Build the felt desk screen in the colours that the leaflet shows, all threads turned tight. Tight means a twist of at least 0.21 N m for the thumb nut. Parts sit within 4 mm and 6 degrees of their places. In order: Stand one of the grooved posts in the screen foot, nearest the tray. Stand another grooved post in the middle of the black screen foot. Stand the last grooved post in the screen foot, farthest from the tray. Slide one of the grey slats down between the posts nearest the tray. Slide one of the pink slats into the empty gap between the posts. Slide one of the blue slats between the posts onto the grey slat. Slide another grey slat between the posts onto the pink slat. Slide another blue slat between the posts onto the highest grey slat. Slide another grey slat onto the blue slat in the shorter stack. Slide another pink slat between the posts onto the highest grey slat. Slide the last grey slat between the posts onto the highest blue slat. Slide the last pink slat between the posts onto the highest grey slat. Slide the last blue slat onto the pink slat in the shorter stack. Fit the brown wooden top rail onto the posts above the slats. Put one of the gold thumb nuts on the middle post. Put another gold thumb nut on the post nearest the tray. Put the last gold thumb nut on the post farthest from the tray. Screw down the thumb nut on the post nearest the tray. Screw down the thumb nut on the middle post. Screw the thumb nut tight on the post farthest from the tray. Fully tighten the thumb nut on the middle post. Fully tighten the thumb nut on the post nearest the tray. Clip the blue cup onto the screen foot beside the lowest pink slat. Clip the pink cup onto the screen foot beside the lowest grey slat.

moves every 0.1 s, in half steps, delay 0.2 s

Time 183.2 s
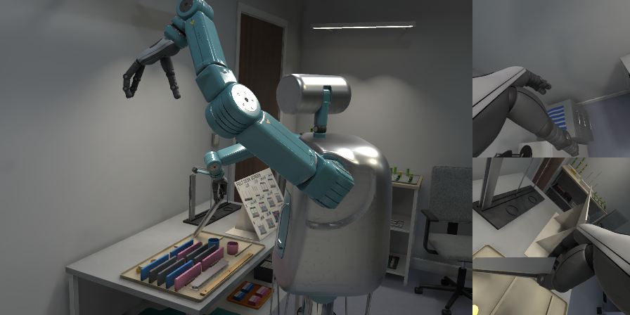C511 R482636712496600502546500589014t514526624i515567625m507543568e542565687 L450513515500600500600500495097t515512623i521394624m504394625e500519475

R428480536504498505500
R428486536504500505500
R435490533504500505500
R450494528502500504500
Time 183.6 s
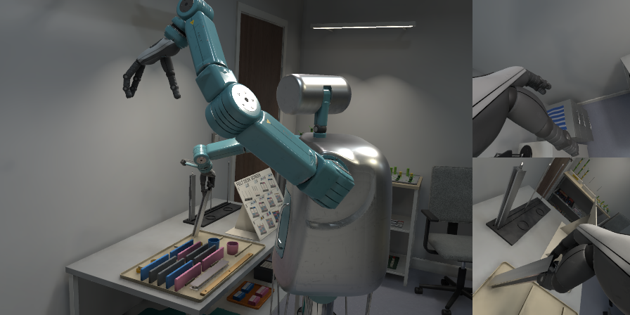C511 R467631719493600504546500589013t515526624i515566625m507543567e529565681 L450513515500600500600500495097t515512623i521394624m504394625e500519475

R467498519502500504500t501504500
R485498509
hold
hold
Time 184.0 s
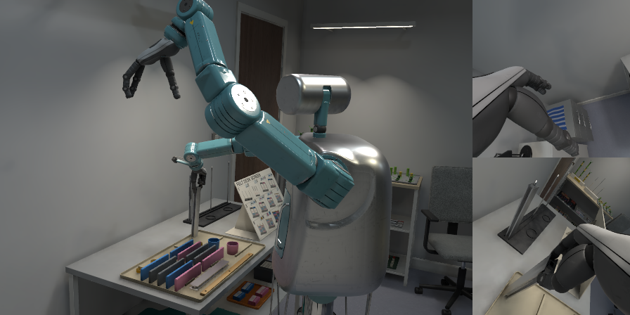C511 R459630724491599505546500589013t515527624i515566625m507543567e521567676 L450513515500600500600500495097t515512623i521394624m504394625e500519475

hold
hold
Rt500506499i501494499
R500498500t501515496i502485496
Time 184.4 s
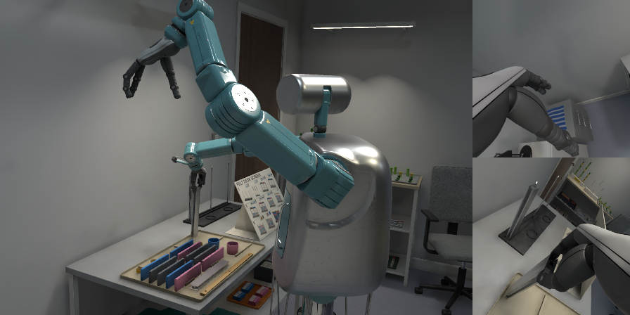C511 R459630724490599505546500589013t515527624i515566625m507543567e521567676 L450513515500600500600500495097t515512623i521394624m504394625e500519475

R499486502t502526491i504475491m500501499
R500468500t503528489i505474489m500501498
R500442500t503528488i505473488m500500497
R501426498t503525490m500500497e507462507
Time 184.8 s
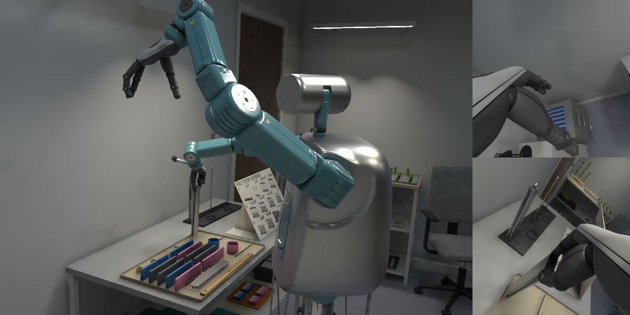C511 R459626724490599505546500589003t515534623i516560624m507544566e521566676 L450513515500600500600500495097t515512623i521394624m504394625e500519475

R505430496i505474488m500501498
R509448489m500501498
R526472474
R539490460t503526489
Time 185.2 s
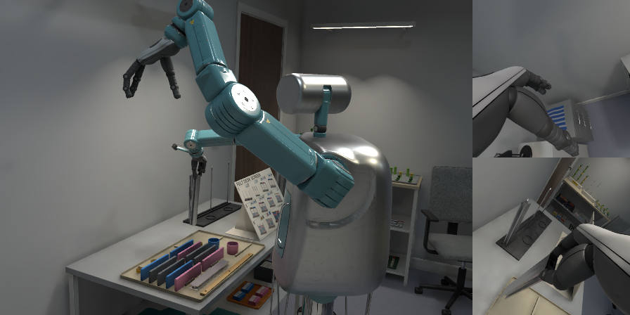C511 R460614723490599505545500589003t515534623i516560624m507545563e524559678 L450513515500600500600500495097t515512623i521394624m504394625e500519474

R540498461
R530498471
R514500485
R503500495
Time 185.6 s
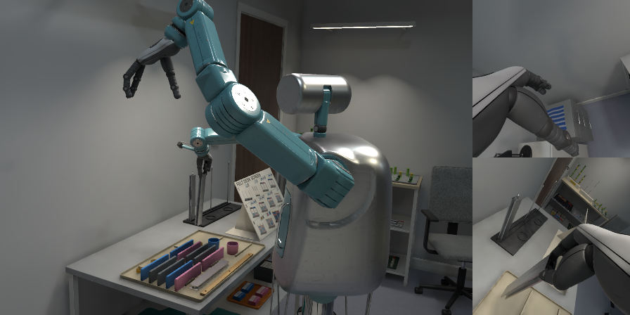C511 R468612715490599506546499589003t515534623i516560624m507545563e533558684 L450513515500600500600500495097t515512623i521394624m504394625e500519474

hold
hold
B500499500
B499495501
B497488503
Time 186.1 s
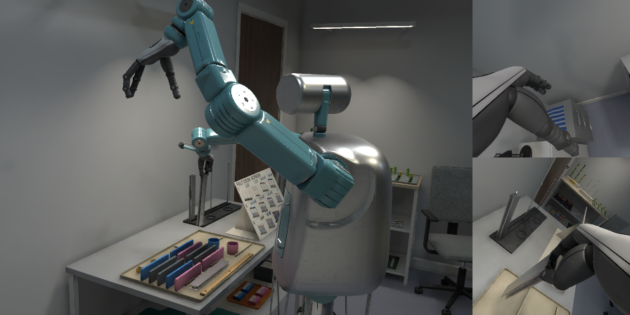C511 R468612715490599505546500589003t515534623i516560624m507545563e534558684 L450513515500600500600500495097t515512623i521394624m504394625e500519475

B494480506
B491472508
B490464510
B488457512
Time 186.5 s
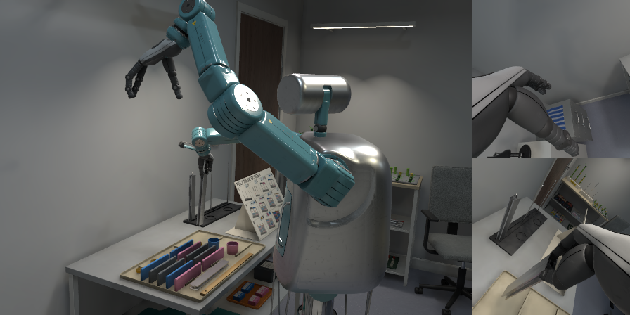C511 R468612721490599505544500590003t515534623i516560624m507545563e534558691 L453513521500600500600500496097t515512623i521394624m504394625e504519481

B486451514
B485446515
B484441516
B483438517
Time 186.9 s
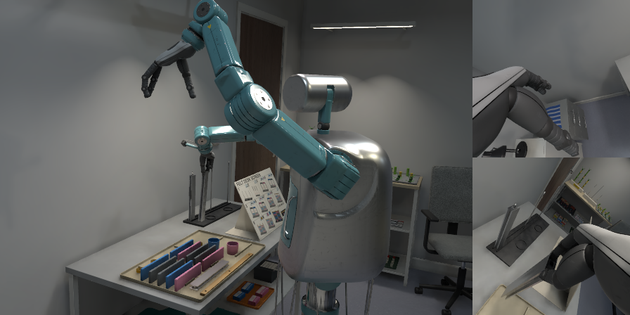C511 R468612738490599505540500591003t515534623i516560624m507545563e536558711 L462513537500600500600500500097t515512623i521394624m504394625e514519500

Rt505526489i505474488 B483435518
B482434518
B482434518
B482435518
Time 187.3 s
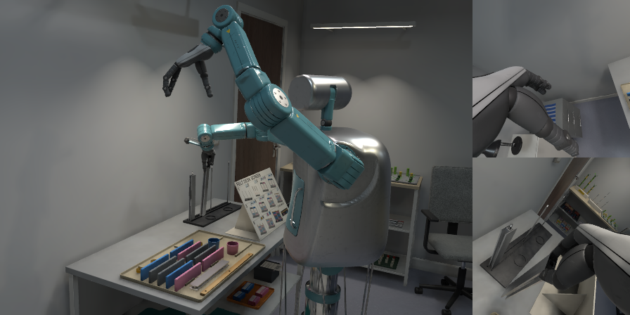C511 R467612760490599504535500594003t516534623i516560624m507545563e536558737 L472513560500600500600500506097t515512623i521394624m504394625e526519525

B483437518
B484440517
B485443516
B486448514
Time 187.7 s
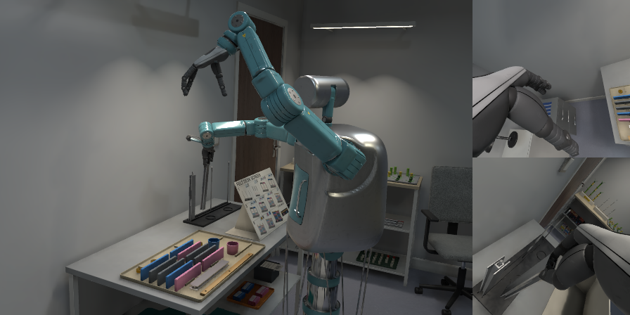C511 R465613782490599504530500595003t516534623i516560624m507545563e535558762 L481513582500600500599500511097t515512623i521394624m504394625e537519550

B487454513
B489461511
B491468509
B493476507
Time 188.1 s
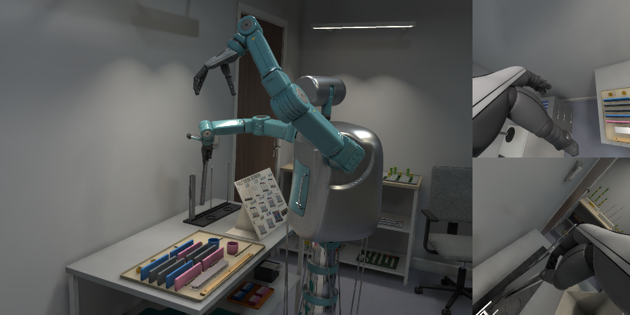C511 R463613797490599503527500596003t516534623i516560624m507545563e534558781 L486513598500600500599500515097t515512623i521394624m504394625e544519569

B495484505
B497492502
hold
hold
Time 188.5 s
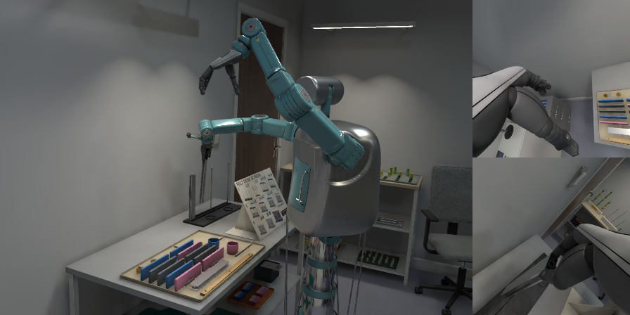C511 R462613804489599503525500597003t516534623i516560624m507545563e533558788 L488513606500600500599500517097t515512623i521394624m504394625e547519577

hold
hold
hold
hold
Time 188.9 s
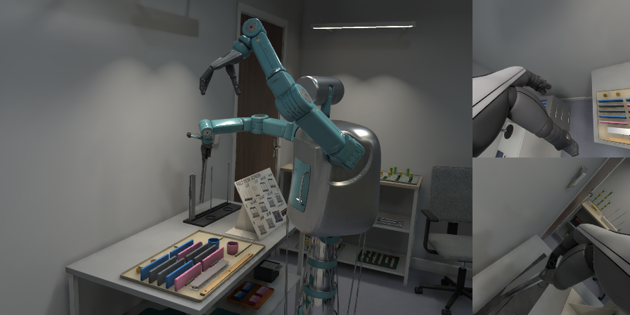C511 R462612804489599503525500597003t516534623i516560624m507545563e533558788 L488513605500600500599500517097t515512623i521394624m504394625e547519577

hold
R499484499
R497466500500502500500
R497440500500504500500
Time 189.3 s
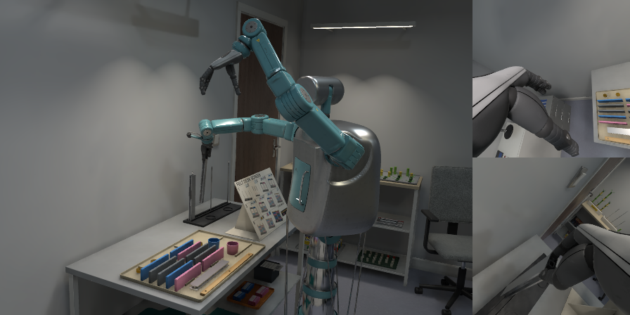C511 R462612804490599503525500597003t516534623i516560624m507545563e533558788 L488513605500600500599500517097t515512623i521394624m504394625e547519577

R501418499500508500500
R510402493500508500500
R521398487499510499500
R531406483499510499500e510454499
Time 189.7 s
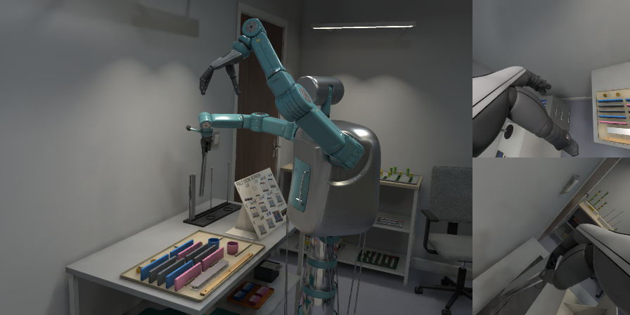C511 R462596804489599503529500596003t516534623i516560624m507545563e532554787 L488513605500600500599500517097t515512623i521394624m504394625e547519577

R537416480501510499500e517430497
R542418483501510499500e530414496
R547412487499512499500e534406488
R537412511499516499500t503526489i505473487e524418479
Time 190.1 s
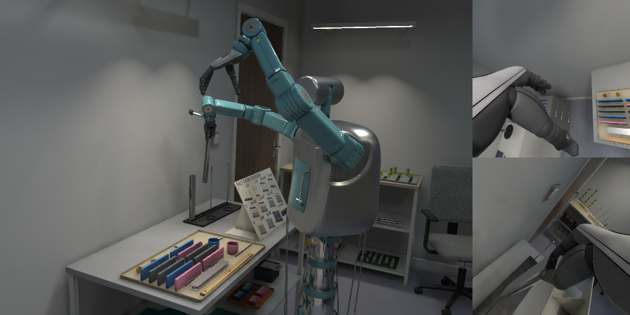C511 R470577800491599504536499593003t516534623i516560624m507545563e536540787 L488513606500600500599500517097t515512623i521394624m504394625e547519577

R512418545499516499500e498446470
R491436564499514499500e476476468
R482458561500512497500e464494465
R486480545501508499500
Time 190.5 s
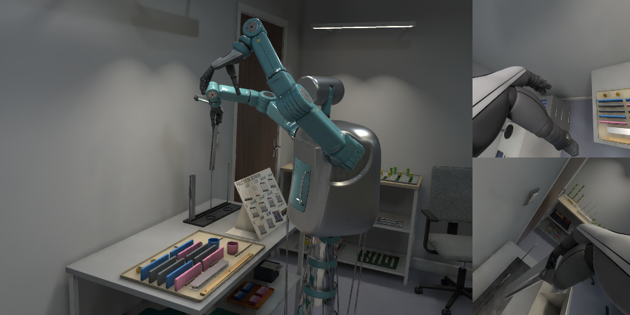C511 R474562805492600504545501589003t516535623i517560624m507545563e537528781 L489513605500600500599500517097t515512623i521394624m504394625e547519577

R492502526
R496512510501502501500
R499510504
hold
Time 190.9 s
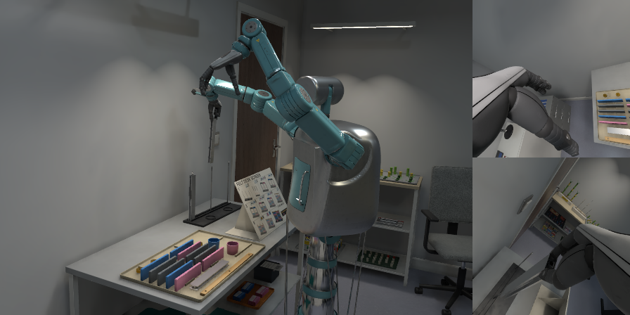C511 R472559813493600504549500587003t516535623i517560624m507545563e532529778 L488513605500600500599500517097t515512623i521394624m504394625e547519577

hold
hold
R499500499503504497500
R497502497504506493500
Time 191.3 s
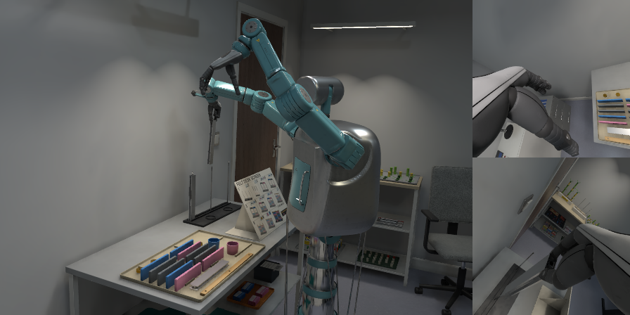C511 R471560814492600504550500587003t516535623i517560624m507545563e533530779 L488513605500600500599500517097t515512623i521394624m504394625e547519577

R496504499506508491500
R496502499504506493500
R499502499501504496500
hold
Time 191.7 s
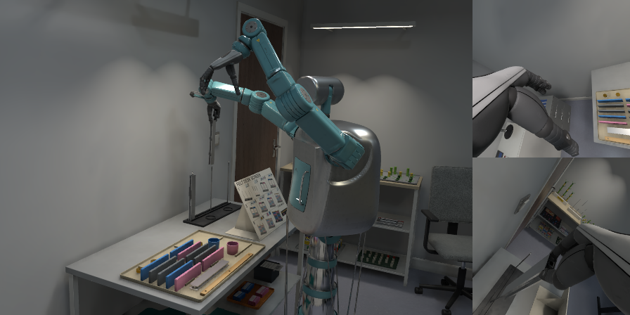C511 R471561814497600507554495584003t516535623i517560624m507545563e528530775 L488513605500600500599500517097t515512623i521394624m504394625e547519577

hold
hold
R500502500
R500508500
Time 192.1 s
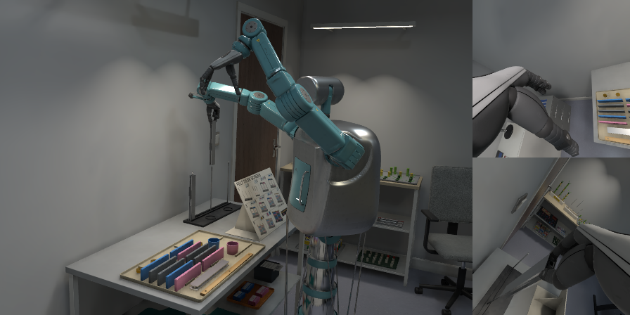C511 R471561814499600507554494584003t516535623i517560624m507545563e528531774 L488513606500600500599500517097t515512623i521394624m504394625e547519577

R500512500
R500512500
R501510499t504525489
R501510499
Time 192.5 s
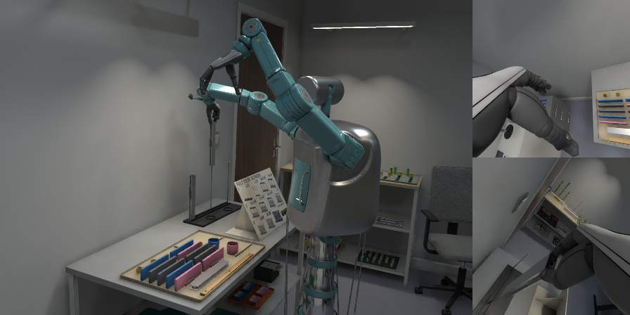C511 R471564814499600508554494584003t516535623i517560624m507545563e528531775 L488513606500600500599500517097t515512623i521394624m504394625e547519577

R500510500
R500510500
R500508500
hold
